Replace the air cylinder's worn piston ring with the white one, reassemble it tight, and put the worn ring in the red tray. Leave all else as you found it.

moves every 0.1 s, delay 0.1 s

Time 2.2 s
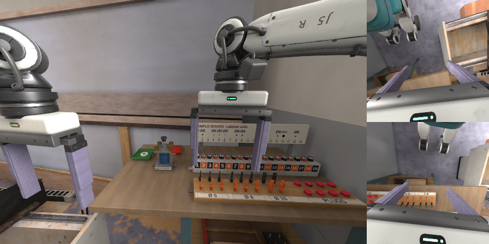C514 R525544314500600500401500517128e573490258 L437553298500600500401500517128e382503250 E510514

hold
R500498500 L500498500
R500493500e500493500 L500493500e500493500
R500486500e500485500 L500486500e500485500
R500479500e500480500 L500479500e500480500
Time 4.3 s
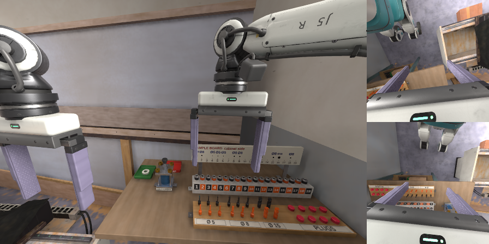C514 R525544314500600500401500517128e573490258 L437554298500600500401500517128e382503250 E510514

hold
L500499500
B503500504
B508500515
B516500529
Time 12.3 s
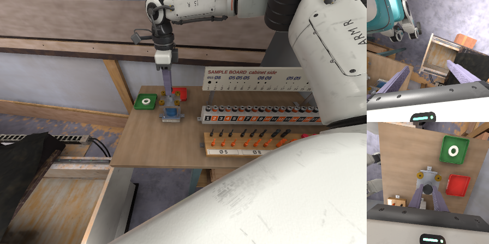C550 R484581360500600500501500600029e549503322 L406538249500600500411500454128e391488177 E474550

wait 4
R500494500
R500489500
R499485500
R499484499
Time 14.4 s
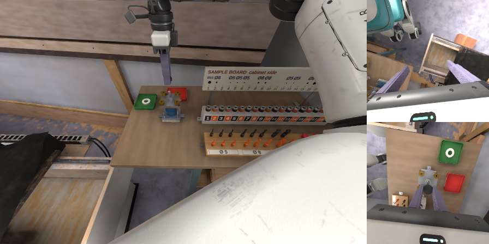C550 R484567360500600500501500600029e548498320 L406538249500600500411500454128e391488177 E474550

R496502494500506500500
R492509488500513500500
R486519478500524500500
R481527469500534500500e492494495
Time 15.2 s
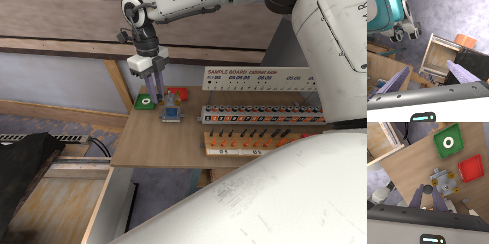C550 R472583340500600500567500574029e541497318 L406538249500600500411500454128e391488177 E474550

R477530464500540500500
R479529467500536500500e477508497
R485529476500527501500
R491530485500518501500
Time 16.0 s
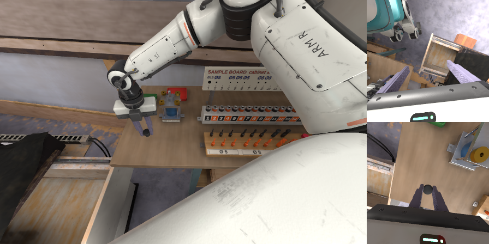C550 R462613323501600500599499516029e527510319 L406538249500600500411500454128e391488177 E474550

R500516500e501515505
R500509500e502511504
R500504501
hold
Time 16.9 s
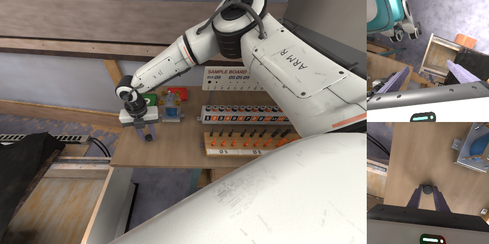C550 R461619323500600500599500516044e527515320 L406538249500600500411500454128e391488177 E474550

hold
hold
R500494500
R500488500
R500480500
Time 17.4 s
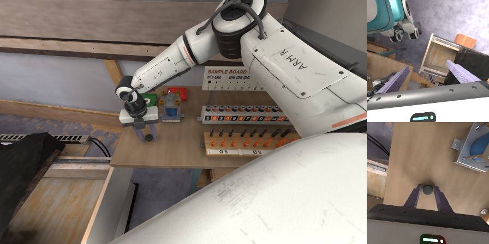C550 R461618323500600500599500516044e527513320 L406538249500600500411500454128e391488177 E474550

R500473500
R501470500
R501471500500502500496
R505475504500507500500
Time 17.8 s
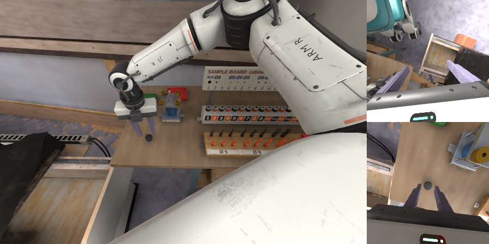C550 R462606323500600501599500516044e531507319 L406538249500600500411500454128e391488177 E474550

R510478509500514500500
R519477517500527500500
R527474524499538500500
R531472527499543500500
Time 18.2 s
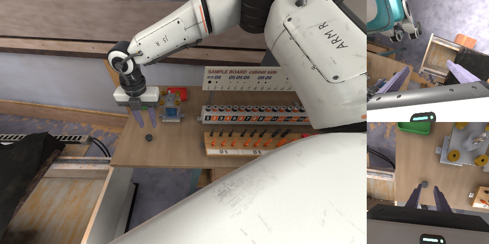C550 R469594330500600500597500477040e539500319 L406538249500600500411500454128e391488177 E474550

R531472528500544500500e529486499
R531472528500545500500e530492501
R531472528500545500500e529497502
R531473527500543499500
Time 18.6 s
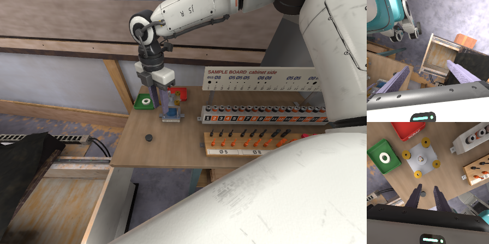C550 R481583341499600500567501426040e553496319 L406538249500600500411500454128e391488177 E474550

R529476526500540499500
R521484519500530499500
R512494512500519500500
R506502505500509500500
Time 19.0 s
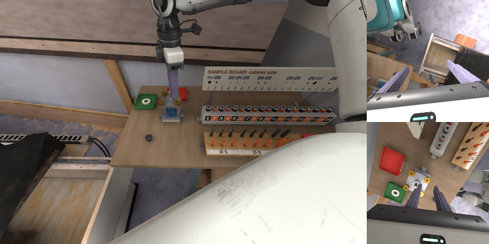C550 R492575351500600500522500402040e559493318 L406538249500600500411500454128e391488177 E474550

R502505501
R500504500
hold
hold
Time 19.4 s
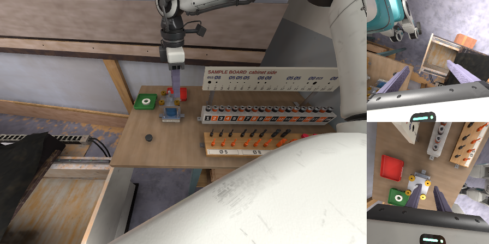C550 R493576351500600500517500401040e559494318 L406538249500600500411500454128e391488177 E474550

hold
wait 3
R500507500500500500496
R500516500
R501524500e501514508
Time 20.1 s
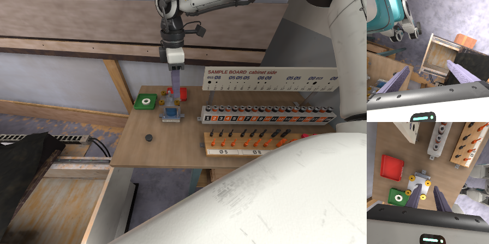C550 R493578351500600500517500401040e559495319 L406538249500600500411500454128e391488177 E474550

R501527500e502518510
R501523501500500500500
R500516501
R500510500
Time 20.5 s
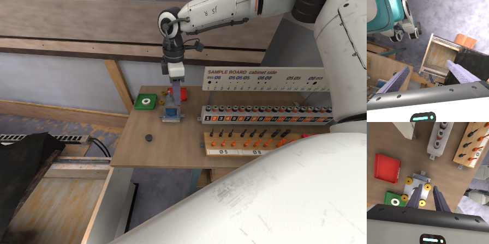C550 R493588352500600500517500401036e559501322 L406538249500600500411500454128e391488177 E474550

R500507499
R500504500
hold
hold
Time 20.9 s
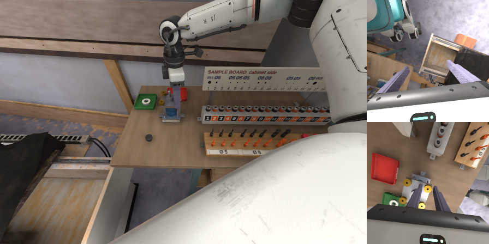C550 R493591352500600500517500401036e559502322 L406538249500600500411500454128e391488177 E474550

hold
R500500500500500500464
hold
hold
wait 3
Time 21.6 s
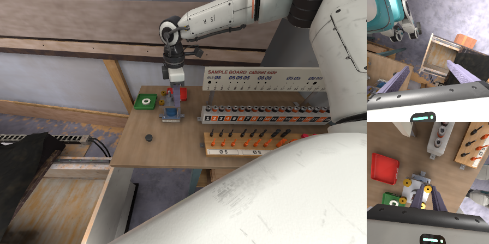C550 R493591352500600500517500401024e559502322 L406538249500600500411500454128e391488177 E474550

R500499500500488500500
R500499500500467500500
R500499500500452500500
R500499500500448500500
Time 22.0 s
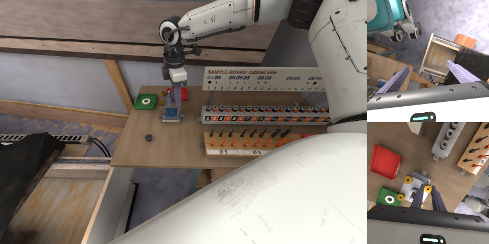C550 R493591351500600500548500412023e560504323 L406538249500600500411500454128e391488177 E474550

R500499500500447500500
R500499500500447500500
R500499500500447500500
R500499500500447500500e502506502
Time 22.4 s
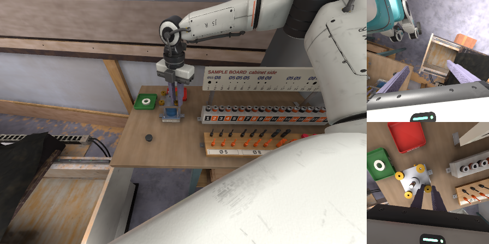C550 R493591351500600500596500473023e562508325 L406538249500600500411500454128e391488177 E474550

R500499500500446500500
R500498500500446500500
R499498500500447500500
R499498500500447500500e500503501
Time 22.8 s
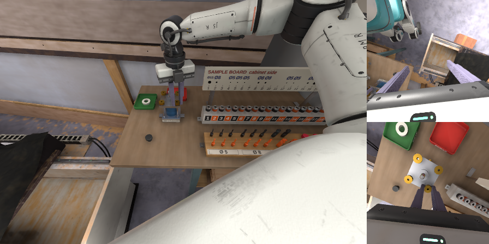C550 R493591351500600500586500551023e563511326 L406538249500600500411500454128e391488177 E474550

R499498500500447500500
R499498500500447500500
R499498500500447500500
R499498500500446500500
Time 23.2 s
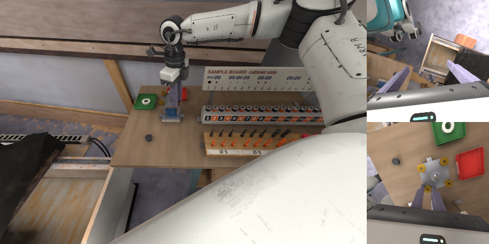C550 R493591351500600500523500597023e563513326 L406538249500600500411500454128e391488177 E474550

R499498500500446500500
R499498500500447500500e499502501
R499498499500447500500
R499498499500447500500
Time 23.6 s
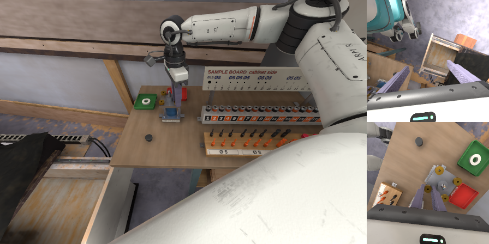C550 R493591352500600500446500584023e564516327 L406538249500600500411500454128e391488177 E474550

R499497499500447500500
R499497499500446500500
R499497499500446500500e499500500
R499497499500447500500
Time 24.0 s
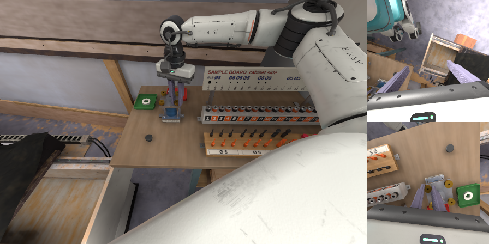C550 R493591352500600500402500519023e564518327 L406538249500600500411500454128e391488177 E474550

R499497499500447500500
R500497499500447500500
R500497499500459500500
R500497499500480500500
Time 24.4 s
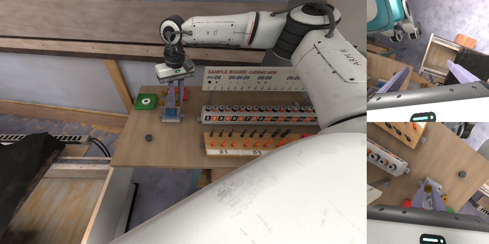C550 R493591351500600500417500444023e564520328 L406538249500600500411500454128e391488177 E474550

hold
hold
R500497499500500500511
hold
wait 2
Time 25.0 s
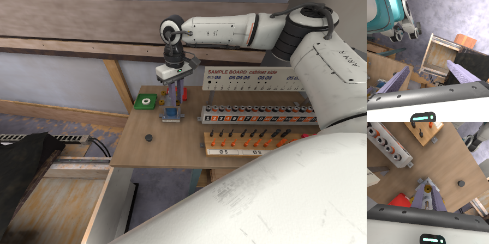C550 R493591351500600500423500436023e565520328 L406538249500600500411500454128e391488177 E474550

hold
hold
R500501501500504499500
R500501500500522500500
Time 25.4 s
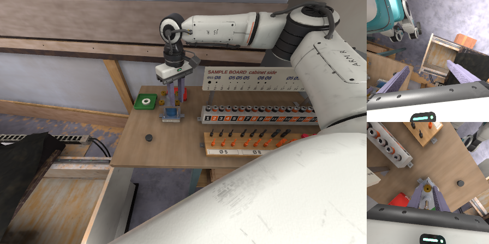C550 R493590351500600500422500437034e564519328 L406538249500600500411500454128e391488177 E474550

R500501500500542500500e500495499
R501501500500552500500
R500500500500553500500
R500500500500553500500
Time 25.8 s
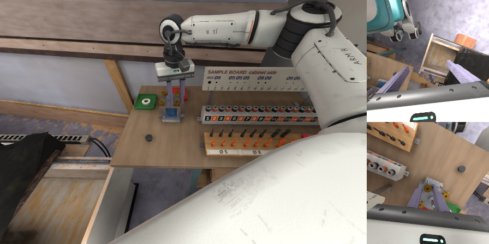C550 R493590352500600500400500494034e564518327 L406538249500600500411500454128e391488177 E474550

R500500500500553500500
R500500500500553500500e499493498
R500500500500553500500
R500500500500553500500
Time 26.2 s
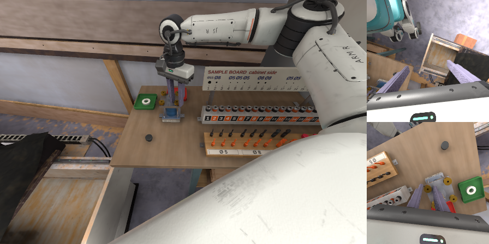C550 R493590352500600500426500568034e563515327 L406538249500600500411500454128e391488177 E474550

R500500500500553500500
R500501500500554500500
R500501500501554501500e500492498
R500500500501553500500
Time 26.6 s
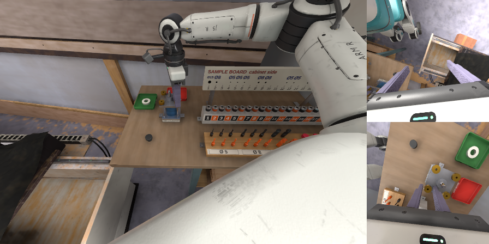C550 R493590352500600500498500600034e563513326 L406538249500600500411500454128e391488177 E474550

R500499500500553500500
R500500500500553500500
R500500500500553500500
R500500500500553500500e499493498
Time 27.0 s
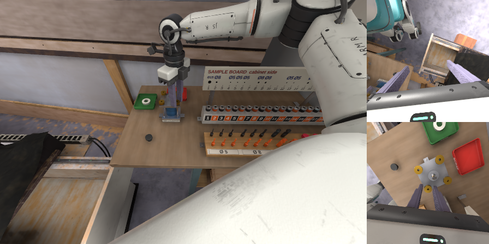C550 R493590352500600500571500571034e562511326 L406538249500600500411500454128e391488177 E474550

R500500500500553501500
R500500500500553500500
R500500500500553500500e497491497
R500500500500553500500
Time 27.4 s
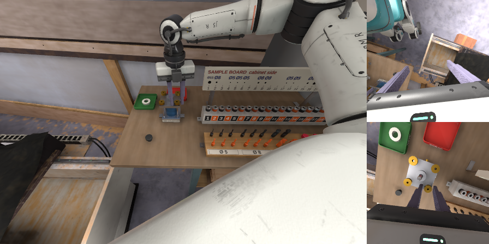C550 R493590352500600500600500498034e562508325 L406538249500600500411500454128e391488177 E474550

R500500500500553500500
R500501500500553500500
R500501500500553500500
R500500499500553500500e495489496
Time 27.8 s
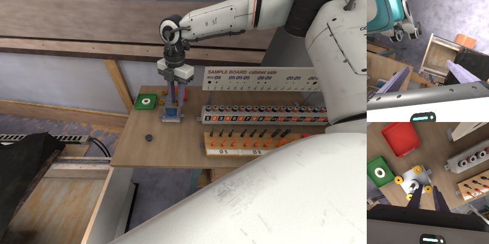C550 R493591352500600500568500427034e561505324 L406538249500600500411500454128e391488177 E474550

R500500500500550500500
R500500500500531500500
R500500500500511500500
hold
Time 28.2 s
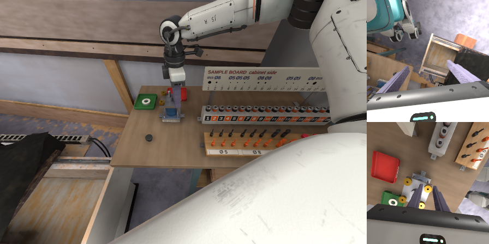C550 R493591352500600500517500401034e559502323 L406538249500600500411500454128e391488177 E474550

hold
R500500500500499500466
hold
hold
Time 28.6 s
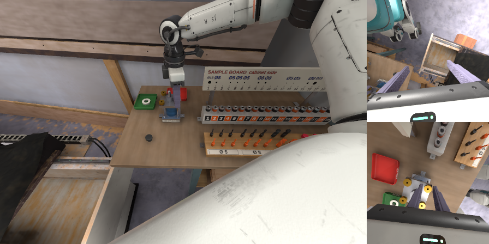C550 R493591352500600500517500401034e559502323 L406538249500600500411500454128e391488177 E474550

hold
hold
hold
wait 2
R500500500500497500500
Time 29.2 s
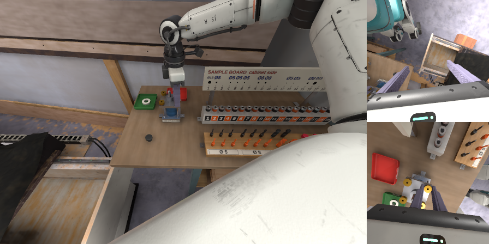C550 R493591352500600500517500401024e559502323 L406538249500600500411500454128e391488177 E474550

R500500500500478499500
R500500500500458499500
R500499500500449500500
R500499500499447500500
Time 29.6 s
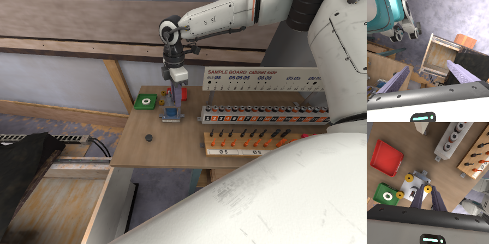C550 R493591352500600501556500417024e560505324 L406538249500600500411500454128e391488177 E474550

R500499500499447500500
R500499500500447500500e502505502
R500499500500446500500
R500499500500446500500
